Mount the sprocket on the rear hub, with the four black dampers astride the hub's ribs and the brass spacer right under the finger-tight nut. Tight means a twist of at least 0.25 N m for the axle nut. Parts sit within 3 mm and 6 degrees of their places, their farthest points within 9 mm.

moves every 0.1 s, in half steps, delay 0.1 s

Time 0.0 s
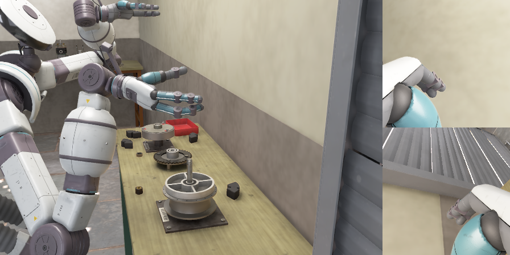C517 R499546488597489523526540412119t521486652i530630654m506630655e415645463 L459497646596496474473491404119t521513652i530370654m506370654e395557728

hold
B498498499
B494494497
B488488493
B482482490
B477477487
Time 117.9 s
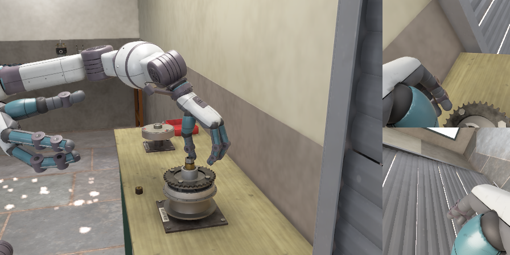C517 R448546408599489507511540409119t521486652i530630654m506630655e361645397 L510592484500600500408500539035t518471654i529416654m506416654e419544588

L499500469501480498500
L485502473502478500500t506499500
L475502479500478500500t506503500
L470502495500478498500t504505501
L469500509501478498500t501506501
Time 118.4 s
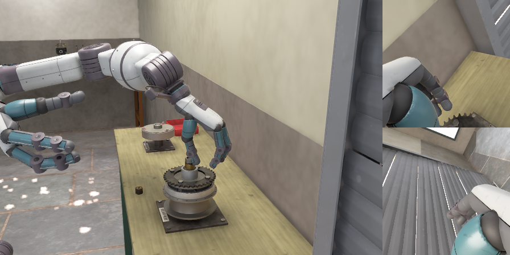C517 R448546408599489507511540409119t521486652i530630654m506630655e361646397 L507592478500600500402500521028t524464652i529416654m506416654e419541582

L474498520500480500500t498504501e494480518
L480500527500480502500t496503501e494480518
L492500535502480501500t495503501
L503500538502480500500t494501500
L514500536500480500500
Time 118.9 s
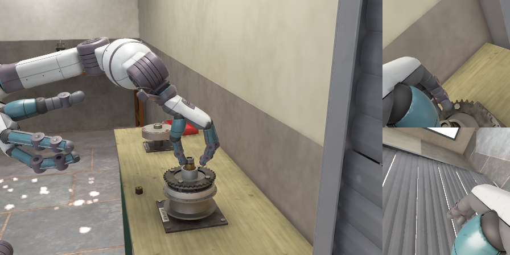C517 R448546408599489507511540409119t521486652i530630654m506630655e362646397 L502592484500600500400500501036t524472654i529416654m506416654e418537586

L525502529500480500500t495496499
L530502516500480502500t497495499
L531502503500480502500t500494499
L526502490502478500500t502495499
L518502481502478500500
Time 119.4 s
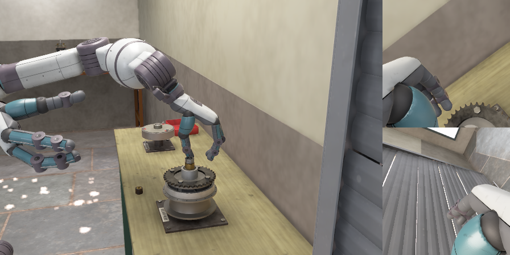C517 R448546408599489507511540409119t521486652i530630654m506630655e362646397 L509592489500600500402500482032t518468653i529416654m506416654e419538580

L508500473500480500500t504498500
Re498500500 L497502470500480498500t504501501e504520454
L483502473501480498500t505504501e506532464
L475504479502480500500t504507502e504530474
L467504491500480500500t502509502e503514487
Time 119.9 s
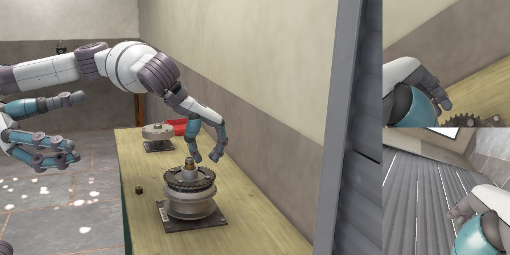C517 R448546408599489507511540409119t521486652i530630654m506630655e362645397 L509592483500600500407500463024t523461652i529416654m506416654e420543570

L464504504500480500500t499510502e502502500
L469500517502480500500t496509501e500500508
L475502526502480501500e500500510
L487500534500480502500t495502500
L498502535500480502500t495499500
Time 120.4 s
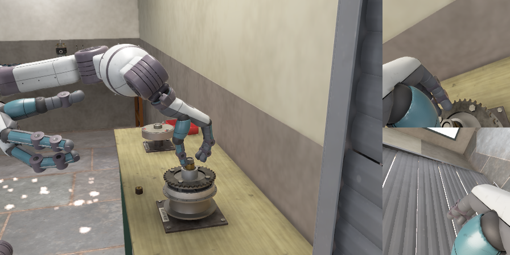C517 R448546408599489507511540409119t521486652i530630654m506630655e361646397 L501593486500600500416500446038t523474654i529416654m506416654e420543572

L510500533500480500500t497497499
L516502525500480500500t499495499
L524500515500478502500t501493499
L528500504502478501500t502494499
L524502490502480500500t503496500
